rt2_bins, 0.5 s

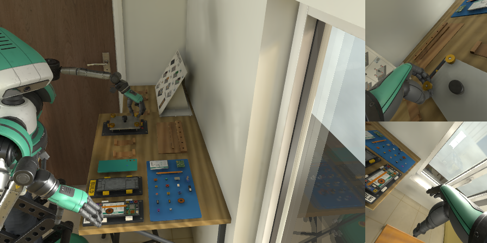R 322 -435 1028, 0 0 -100, 100 0 0, 96, tips 15 -12 123, 21 106 124, 4 106 125, -13 107 122, -28 104 102. L 495 445 906, 1 0 -100, -95 31 -1, 18, tips 17 -30 124, 24 -62 125, 6 -63 125, -10 -43 56, -22 -41 51. Base. Camera 507 -1190 1761, 13 87 -48, 99 -13 3

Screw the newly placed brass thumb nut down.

0 128 128 128 128 128 128 0 128 128 128 128 128 128 128 128 128 128 128 128 128 128 128 128 128 128 128 128 114 248 127 128 128 128 128 128 128 128 128 128 128 128 128 128 128 128 128 128
